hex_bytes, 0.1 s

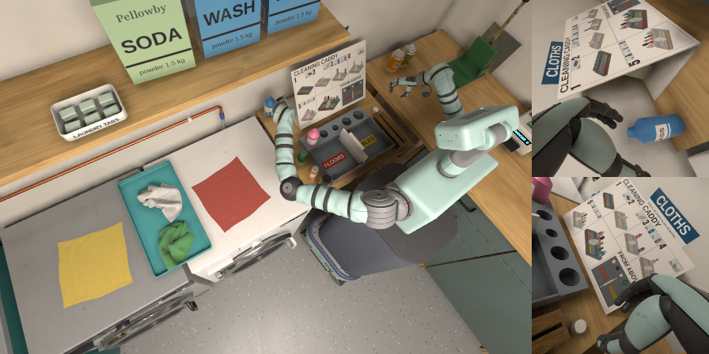R 659 1049 878, 0 100 0, -83 0 56, 42, tips 13 12 104, 18 66 105, 3 67 105. L 86 1065 789, -50 78 38, -58 3 -82, 70, tips 12 3 105, 18 -80 105, 3 -80 105. Base. Camera 1234, 4 92 39, 100 -4 0

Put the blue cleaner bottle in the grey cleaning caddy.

8058027FE8008008007918008008008008008008008008007C978B86580C7EF80420B800800800800800800800800800800800800
